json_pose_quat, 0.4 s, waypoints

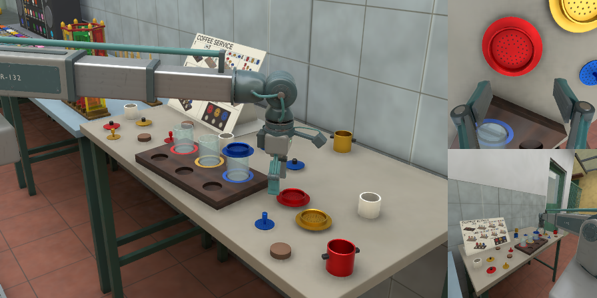R 622 -493 50, 0 0 -100, -80 -60 0, 75. Base. Camera -66 -1235 585, 53 74 -41, 81 -59 -2
{"arm": {"position": [0.622, -0.493, 0.050], "rotation": [0.001, 0.895, -0.446, -0.001], "gripper": 0.075}, "base": [0.000, 0.000, 0.000]}

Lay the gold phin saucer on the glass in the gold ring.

{"arm": {"position": [0.622, -0.494, 0.049], "rotation": [0.001, 0.895, -0.445, -0.001]}, "base": [0.000, -0.016, 0.000]}
